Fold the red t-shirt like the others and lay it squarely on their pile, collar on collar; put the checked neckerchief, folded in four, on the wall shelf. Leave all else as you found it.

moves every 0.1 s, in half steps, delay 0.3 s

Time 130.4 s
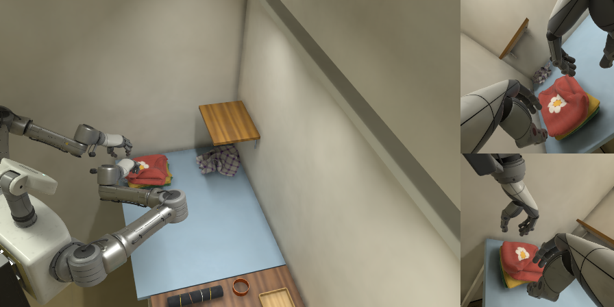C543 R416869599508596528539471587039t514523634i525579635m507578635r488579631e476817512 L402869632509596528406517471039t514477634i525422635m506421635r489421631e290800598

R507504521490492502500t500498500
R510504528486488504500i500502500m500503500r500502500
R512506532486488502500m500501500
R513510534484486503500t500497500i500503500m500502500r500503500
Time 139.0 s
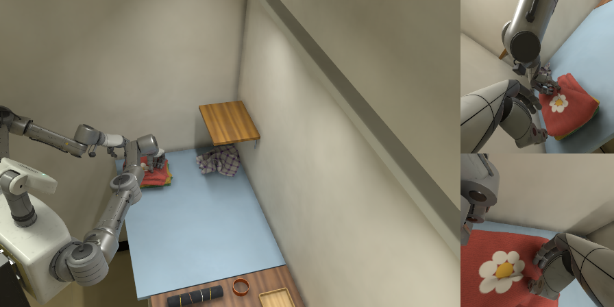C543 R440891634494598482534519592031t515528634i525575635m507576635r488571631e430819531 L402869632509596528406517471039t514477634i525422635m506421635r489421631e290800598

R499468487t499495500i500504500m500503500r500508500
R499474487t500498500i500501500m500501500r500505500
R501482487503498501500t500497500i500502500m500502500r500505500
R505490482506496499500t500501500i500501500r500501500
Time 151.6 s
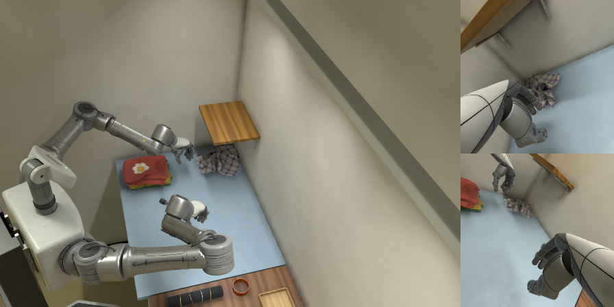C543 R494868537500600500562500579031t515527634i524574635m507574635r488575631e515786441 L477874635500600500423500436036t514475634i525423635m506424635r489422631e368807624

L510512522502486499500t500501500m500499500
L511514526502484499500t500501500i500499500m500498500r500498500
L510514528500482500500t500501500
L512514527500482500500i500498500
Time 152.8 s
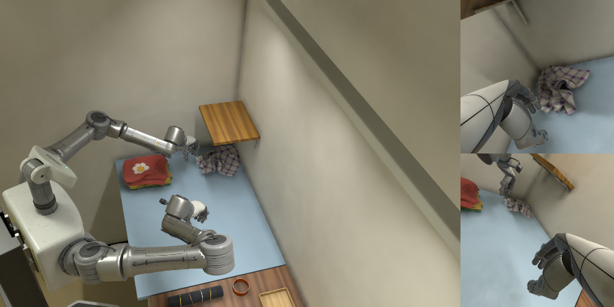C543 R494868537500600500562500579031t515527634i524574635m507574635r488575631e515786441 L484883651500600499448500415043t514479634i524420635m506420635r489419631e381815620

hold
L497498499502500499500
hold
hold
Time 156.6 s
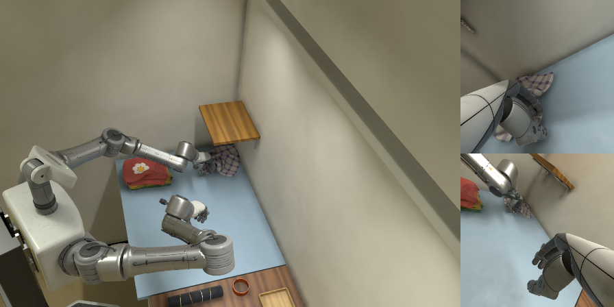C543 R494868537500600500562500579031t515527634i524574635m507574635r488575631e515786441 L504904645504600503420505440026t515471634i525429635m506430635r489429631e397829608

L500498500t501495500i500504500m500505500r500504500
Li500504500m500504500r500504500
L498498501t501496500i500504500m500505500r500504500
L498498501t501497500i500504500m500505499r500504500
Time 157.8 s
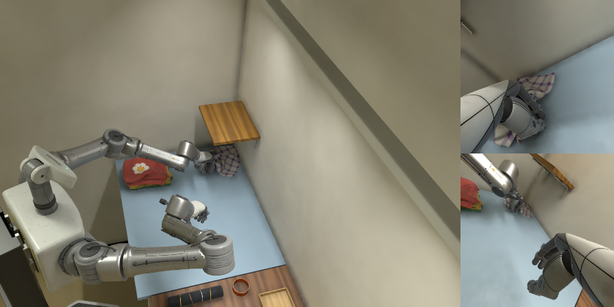C543 R494868537500600500562500579031t515527634i524574635m507574635r488575631e515786441 L505904646504600503420505440000t517460635i525445636m507446636r489445631e399829607

Lt501489497i499503499m500505498
Lt503476491i497510496m499509495
Lt504465483i495517492m499513493
Lt505463481i495518491m499514492
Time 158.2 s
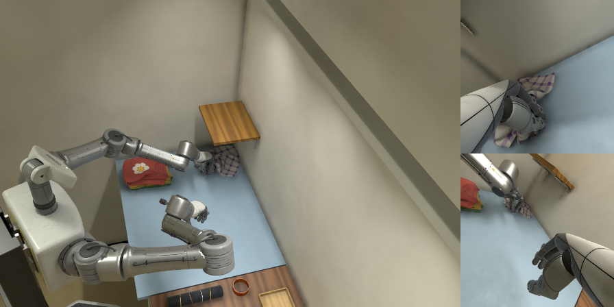C543 R494868537500600500562500579031t515527634i524574635m507574635r488575631e515786441 L505904646504600503420505440000t517459636i525448635m507445637r489448631e399829607

Lt505464482
Lt505464482
Lt504468484m503509495
Lt504468483
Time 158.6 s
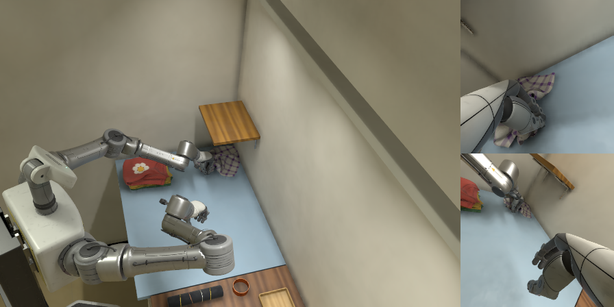C543 R494868537500600500562500579031t515527634i524574635m507574635r488575631e515786441 L505904646504600503420505440000t518454634i525447635m503449635r489450630e399829607

Lt504468483
Lt504468483m499511494
Lt504468484
Lt504469484m499505497
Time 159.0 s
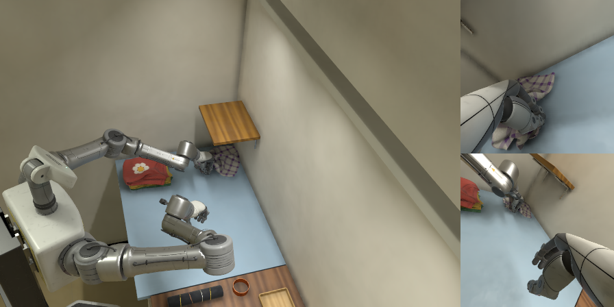C543 R494868537500600500562500579031t515527634i524574635m507574635r488575631e515786441 L505904646504600503420505440000t518453634i525446636m507448636r489449631e399829607

Lt504469484
L494490496t504470484
L492482493t504470484
L490476492t504470484
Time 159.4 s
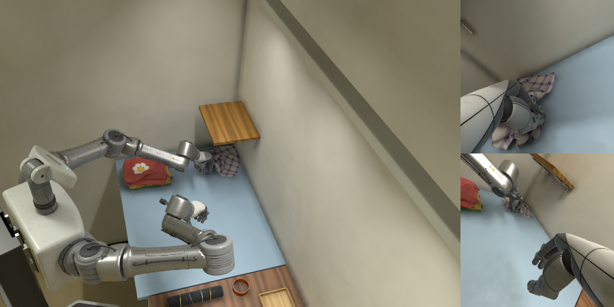C543 R494868537500600500562500579031t515527634i524574635m507574635r488575631e515786441 L505904646504600503420505440000t518452634i525445636m506455632r489449631e399829607

L490474487t504470484
L491474484t504470484
L488472483t504470484
L488472479501502497500t504470484e486482513
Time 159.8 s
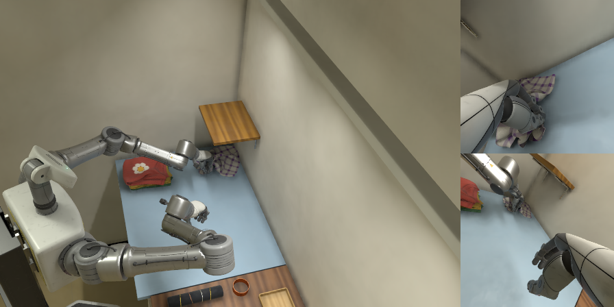C543 R494868537500600500562500579031t515527634i524574635m507574635r488575631e515786441 L504901644504600503420505440000t518452633i525445636m506455632r489449631e397828609

L489470476t499503501i500502499m500492503r500498500
L491470469503502497500i500500499m500490503r500496500
L492472467502504495500t500502501i499501499
L493484475t501496498i498505498m500493503
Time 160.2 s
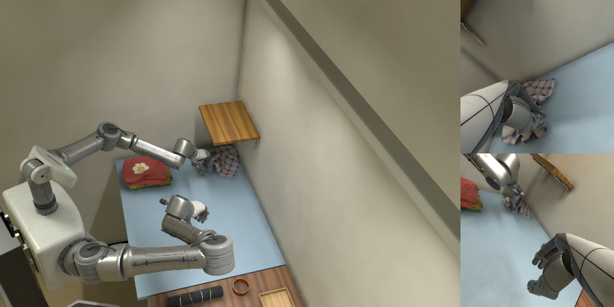C543 R494868537500600500562500579031t515527634i524574635m507574635r488575631e515786441 L502895640505600504420507440000t518452633i525445636m506455632r489449631e393824612

Lt501496498
L498498496500500500500t500501500i499504499m500494503
L499498498t500500499
Lm500494503
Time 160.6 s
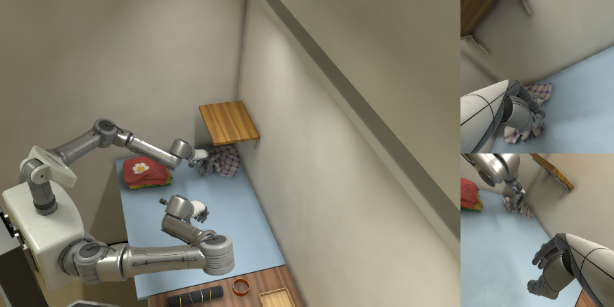C543 R494868537500600500562500579031t515527634i524574635m507574635r488575631e515786441 L501891635508600505419509442000t518451633i526442636m506452632r489445631e389822615

hold
L498496501t500501500
L498496505500498500500t499503500i500501499m500492503r500498500
L500494509500494500500t499506501i500498500m500490504r500496500
L500492511500492500500t498510501i501492500m499490502r500492500
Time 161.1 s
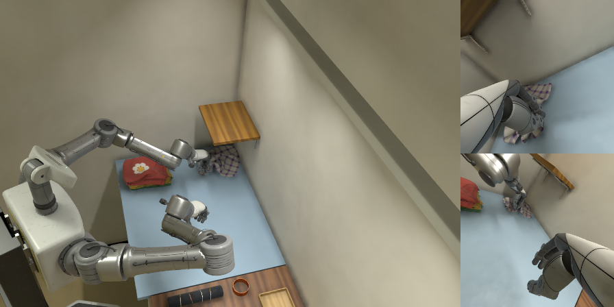C543 R494868537500600500562500579031t515527634i524574635m507574635r488575631e515786441 L501891635508600505419509442000t518452633i526443636m506451632r489445631e389822615

L499492512499492503500t499505501i500496500m500494501r500496500
L499494513499492503500t499506501i500495500m500494500r500495500
L500494515500492500500t500502500i499498500m501496500
L500496515500492500500t499505500i499495500m501495500r500494500
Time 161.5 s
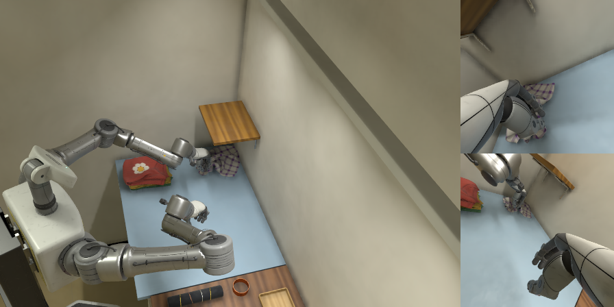C543 R494868537500600500562500579031t515527634i524574635m507574635r488575631e515786441 L502890637507600505422509438004t517460634i526439636m505440635r489439631e390822615

L499496518500490500500t500501500i499498500m500499500r500498500
L501496517500488500500t499503500i500496499m500496499r500496500
L501498517499488503500t500501500i500499499m500498499r500498500
L502500519499488503500t499505500i500495500m501495500r500495500
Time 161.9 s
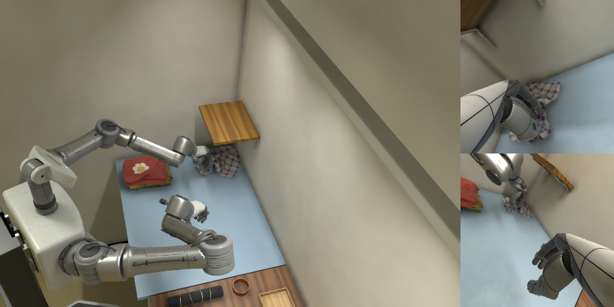C543 R494868537500600500562500579031t515527634i524574635m507574635r488575631e515786441 L502890641506600505426508433014t516464634i525435636m506435636r489434631e392822614

L504502523499486503500t500502500i500498500m501498500r500498500
L504504523498486501500t499505500i500495500m500496500r500496500
L503506521498486501500t500502500i500498500m500498500r500498500
L502508514499484503500t499505500i500495500m500495500r500495500
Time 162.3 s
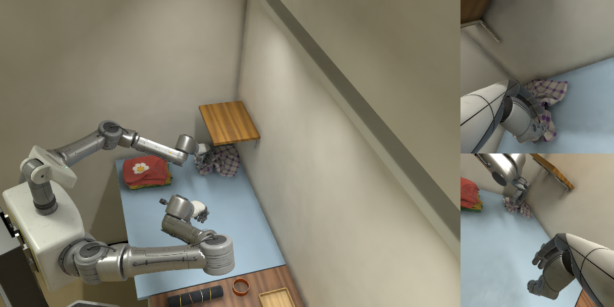C543 R494868537500600500562500579031t515527634i524574635m507574635r488575631e515786441 L503890645504600504432506427020t516468634i525431635m506431635r489430631e395822612

L502510510501486502500t500502500i500498500m500498500r500498500
L500512504500492500500t499505500i500496500m500495500r500495500
L497514503t499507500i500493500m500493500r500493500
L498518501t498510500i500490500m500490500r500490500
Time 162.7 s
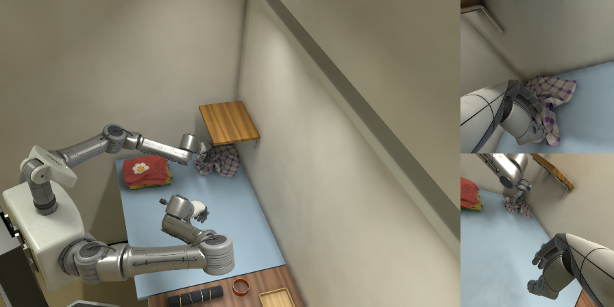C543 R494868537500600500562500579031t515527634i524574635m507574635r488575631e515786441 L504892649502600503441503420029t515472634i525427635m507427635r489426631e400823608

L499520498t498511500i500489500m500489500r500489500
L497522499t499509500i500492500m500492500r500492500
L496522500i500495500m500495500e516512486
L497522499
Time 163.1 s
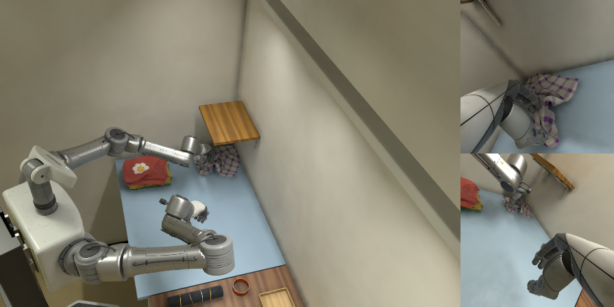C543 R494868537500600500562500579031t515527634i524574635m507574635r488575631e515786441 L504896650502600502442503418046t514480634i525418635m507418635r489417631e402826606

L497520499
L497520497
L497514499
L497506497
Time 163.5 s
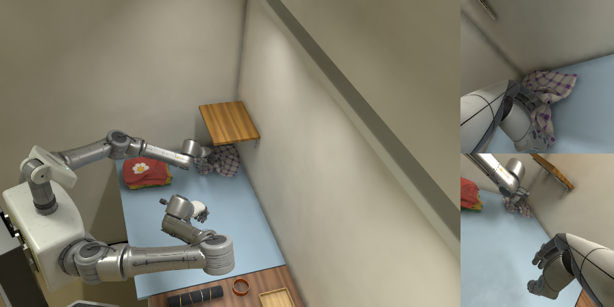C543 R494868537500600500562500579031t515527634i524574635m507574635r488575631e515786441 L504901650502600502442503418059t512487634i525412635m507411635r489411631e404828604

L497502497
hold
hold
Lm500500501
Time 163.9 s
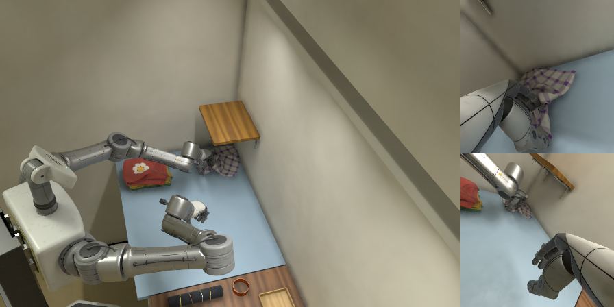C543 R494868537500600500562500579031t515527634i524574635m507574635r488575631e515786441 L504904651502600503442504418059t512487634i525412635m507411635r489411631e405831603

hold
Lt500498500r500502500
Lt501492499i500503500m500501499r500505500
Lt501486499i499507500m500503499
Lt501483498i499510499m500505499r500504500
Lt501480496i499512498m500508499r500504500
Lt500488498i500509499m500507500r500506500
L496498495t499496500m500506500r500507500
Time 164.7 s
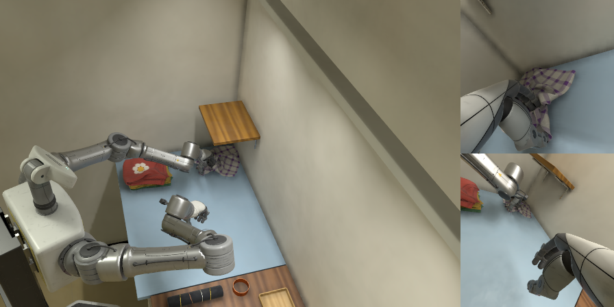C543 R494868537500600500562500579031t515527634i524574635m507574635r488575631e515786441 L504904651502600503442503418046t514477633i524416635m507413635r489416631e405831603

Lt498503501m500504500r500507500
L495498498t498504501i500500501m500502500
L495498498t498506501i500498501r500500501
Lt498509502i501496501m500499501r500497500
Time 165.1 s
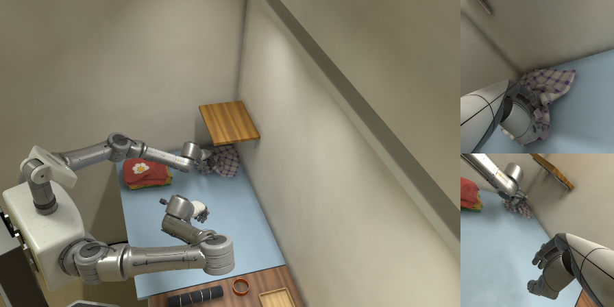C543 R494868537500600500562500579031t515527634i524574635m507574635r488575631e515786441 L504904650502600503442503418024t516464631i524426634m507421635r489421631e404831603

Lt498509502i501495501m500498501r500496500
hold
Li500498500
hold
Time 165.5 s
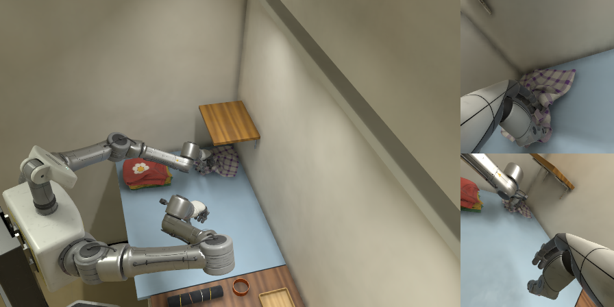C543 R494868537500600500562500579031t515527634i524574635m507574635r488575631e515786441 L504904650502600503442504418031t515471633i524425635m507423635r489424632e404831603

hold
L497498497t500497500i500501500r500503500
Lt501493499i500503500m500502500r500506500
Lt501489498i499505499m500503499
Lt501490498i499505499m500503499r500504500
Lt501488497i499507499m500504499r500503500
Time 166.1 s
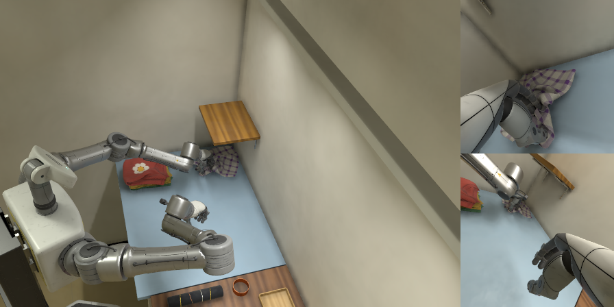C543 R494868537500600500562500579031t515527634i524574635m507574635r488575631e515786441 L504904650502600503442503418036t514474634i525423635m507422635r489424631e404831603

L497498497t500489497i500507499m500504499
Lt501483494i500511497m500507498r500502500
L494500496t501484494i499510497m500507498r500503500
Lt500485494i499510497m500506499r500503500
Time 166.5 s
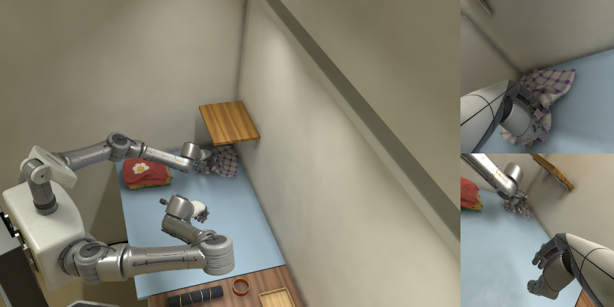C543 R494868537500600500562500579031t515527634i524574635m507574635r488575631e515786441 L504904650502600503442503418019t517462632i524429634m507426634r489428631e404831603

Lt500490496m500505500r500503500
Lt500491497r500503500
Lt500486494i499511497m500506499r500503500
L497500497t500486494r500503500
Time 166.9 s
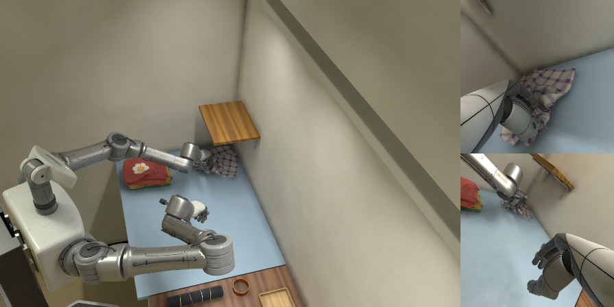C543 R494868537500600500562500579031t515527634i524574635m507574635r488575631e515786441 L504904650502600503442504418002t519452629i524435633m507432633r489431631e404831604

Lt501483493i499513496m499507498r500503500
Lt501482492i499514496m499507498
Lt501481491i498514495m499508497r500503500
L496500495t501480490i498515494
Lt501480490i498516494m500508497r500502500
L495502498t501480490
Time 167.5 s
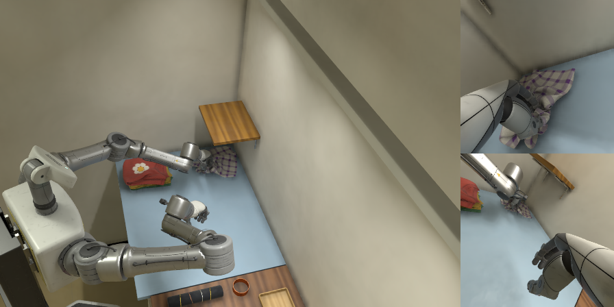C543 R494868537500600500562500579031t515527634i524574635m507574635r488575631e515786441 L504904650502600503442504418001t519452630i525436634m506434634r489435632e404831604

Lt502480490r500501500
Lt502479490m500508497
Lt502479490r500502500
Lt502479490m500509497
Lt502479490i497517494
Lt502479490
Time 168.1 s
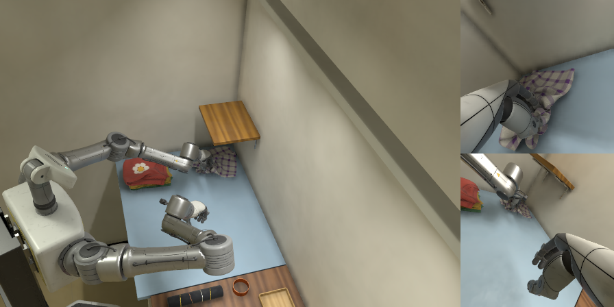C543 R494868537500600500562500579031t515527634i524574635m507574635r488575631e515786441 L504904649503600503442504418000t519452630i525436635m506434634r489438632e403831604

Lt502478489
Lt502478489i498518493m500509497r500501499
Lt502478489
Lt502478489
Lt502477489m500510496r500501500
L494502496t502477489
L492494493t502477489
L491486489t502477489r500502500
L490480487t502477489
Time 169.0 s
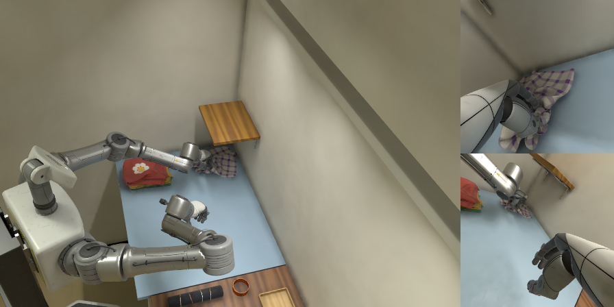C543 R494868537500600500562500579031t515527634i524574635m507574635r488575631e515786441 L504904649503600503442504418000t518452631i525436635m507435635r489439631e403831604

L489476485t502477488i497519492
L488472483t502477488
L490472478t502477488
L489470474502502499500t502477488
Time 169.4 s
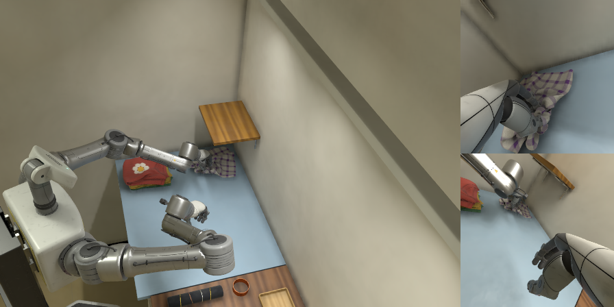C543 R494868537500600500562500579031t515527634i524574635m507574635r488575631e515786441 L502901647502600503442504418000t518451631i525435635m507435635r489440632e400829607

L491470469504506498500t502477488
L491472465503510497500t502477488e482482514
L493474459503514497500t502477488
L493472455505514496500t502477488
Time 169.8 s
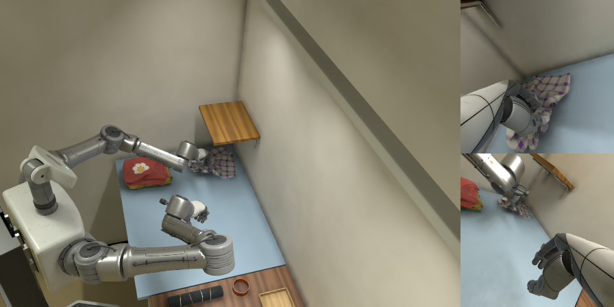C543 R494868537500600500562500579031t515527634i524574635m507574635r488575631e515786441 L500895642503600505441506419000t518451631i525435635m507435635r489441632e395826611

L494472448504514494500t502477488
L494474443504514494500t502477488
L495474439505514496500t502477488
L496470436506516495500t502477488
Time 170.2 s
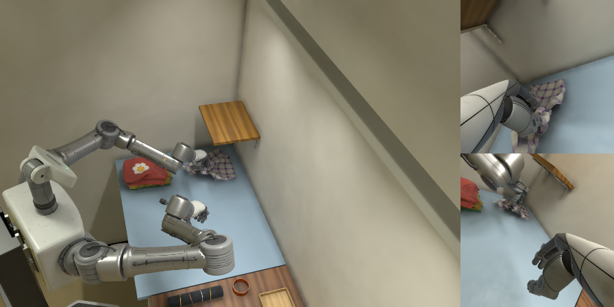C543 R494868537500600500562500579031t515527634i524574635m507574635r488575631e515786441 L499890634507599507435510425000t518451631i524435635m507435635r489441632e391823614

L496468436506516493500t502477488e492490506
L495466439504516494500t502477488
L495462439505516496500t502477488
L492456442506512493500t502477488
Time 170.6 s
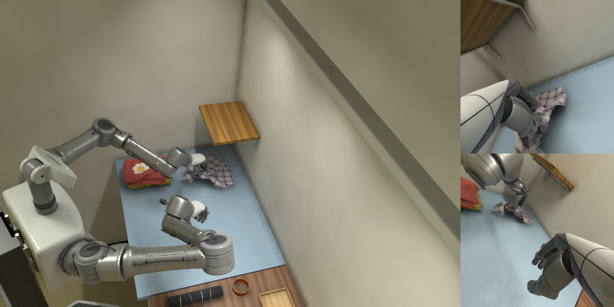C543 R494868537500600500562500579031t515527634i524574635m507574635r488575631e515786441 L499883619513598511427517434000t518451631i524435635m507435635r489441632e387821616

L488448444507510490500t502477488
L486442445507510490500t502477488e492482506
L486434445505510491500t502477488e500470504
L485428447505508491500t502477488
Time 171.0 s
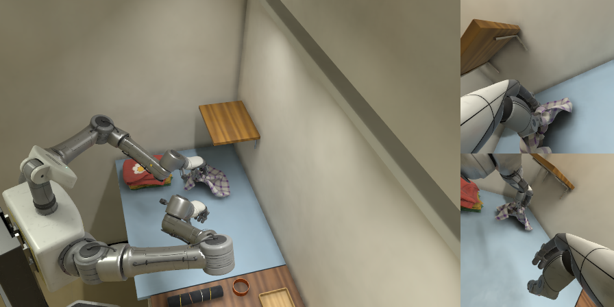C543 R494868537500600500562500579031t515527634i524574635m507574635r488575631e515786441 L498876609519597514422523442000t518451631i524435635m507435635r489441632e385819617

L483424448507506490500t502477488m499510496
L484422450507508490500t502477488
L486422454507508490500t502477488e501466502
L486424458507508490500t502477488e503466501
